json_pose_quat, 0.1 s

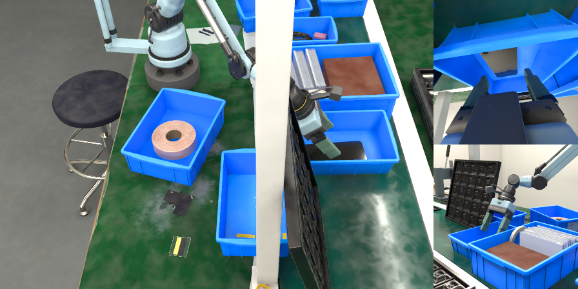R 258 452 59, -11 56 -82, -98 -20 0, 79. Camera 1104 389 927, -67 -17 -73, -18 98 -6
{"arm": {"position": [0.258, 0.452, 0.059], "rotation": [0.188, -0.740, 0.603, 0.231], "gripper": 0.079}}

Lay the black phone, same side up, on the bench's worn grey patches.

{"arm": {"position": [0.258, 0.465, 0.038], "rotation": [0.189, -0.742, 0.598, 0.236], "gripper": 0.085}}
